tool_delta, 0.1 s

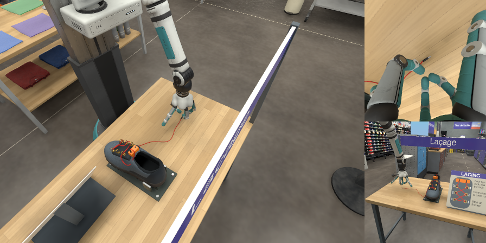R 1 803 658, 0 100 0, 84 0 -54, 14, tips 0 -15 133, 113 -36 129, 9 12 132, -9 12 133, -113 -37 129. Base. Camera 849, 0 80 61, 100 0 0

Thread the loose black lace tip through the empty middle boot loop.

R500498506500500500501t500499500i500500500m500500500r500500500l500500500 B500500500
